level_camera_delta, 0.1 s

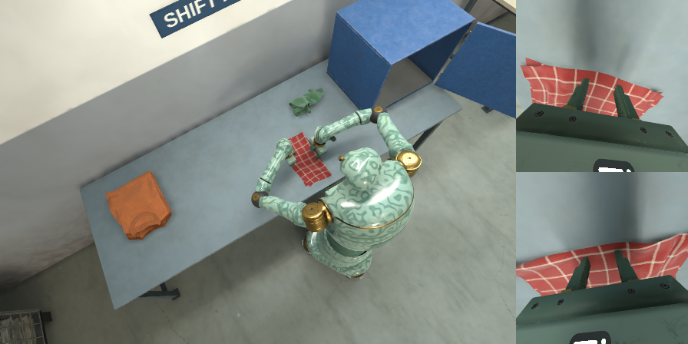R 168 1532 743, -14 99 -8, 49 0 -87, 46. L 21 1490 684, 14 99 7, -49 1 87, 46. Base. Camera 1547, -10 92 39, 99 11 0

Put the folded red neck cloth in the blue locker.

R500502500500500500500 L517515507500500501500 B500500500
